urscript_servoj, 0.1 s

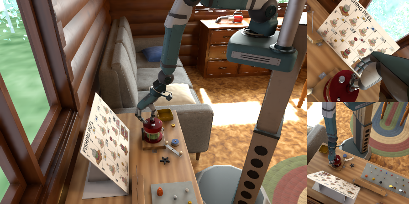R joints -43 72 100 -24 1, 432 367 155, -6 -4 -100, 74 67 -7, 27, tips 15 26 124, 21 67 125, 4 68 125. Torso joints 961. Base. Camera -72 1126 839, 44 -72 -54, -86 -51 -1
servoj([-0.7478, 1.2504, 1.7420, -0.4232, 0.0220])
rq_move(182)
set_thumb([0.015, 0.026, 0.124])
set_index([0.021, 0.067, 0.125])
set_middle([0.004, 0.068, 0.125])
set_torso([0.961])
set_base([0.000, 0.000, 0.0000])

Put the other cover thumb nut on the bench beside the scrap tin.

servoj([-0.7443, 1.2578, 1.7343, -0.4430, 0.0500])
rq_move(203)
set_thumb([0.016, 0.033, 0.122])
set_index([0.020, 0.062, 0.124])
set_middle([0.004, 0.066, 0.124])
set_base([0.000, 0.000, 0.0005])
